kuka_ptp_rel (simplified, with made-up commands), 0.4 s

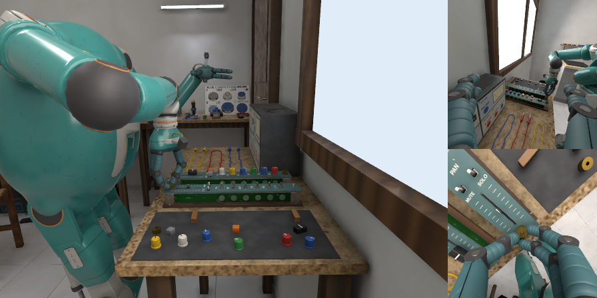R joints 63 54 -69 136 -110 92 45, 270 -145 55, -1 -2 -100, -67 -74 2, 3, tips 0 -13 144, 12 14 146, -12 1 143. L joints 19 38 37 111 -60 91 -128, 368 293 339, 29 -96 -7, -96 -29 4, 126, tips 0 75 145, 12 -74 147, -12 -74 147. Torso joints 485. Base. Camera 425 -809 314, -1 97 -25, 100 1 -2

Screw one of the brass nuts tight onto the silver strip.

R: PTP_REL {A1 -3.24, A2 -0.75, A3 3.97, A4 -0.66, A5 -0.24, A6 1.91, A7 26.55}
R: GRIP(0.0)
R: SET_thumb({thumb_x 0.0, thumb_y 3.4, thumb_z -1.4})
R: SET_index({index_x 0.0, index_y -2.4, index_z -1.3})
R: SET_middle({middle_x 0.0, middle_y -1.6, middle_z -0.5})
L: PTP_REL {A1 0.02, A2 -0.01, A3 -0.05, A4 0.06, A5 -0.04, A6 -0.05, A7 0.05}
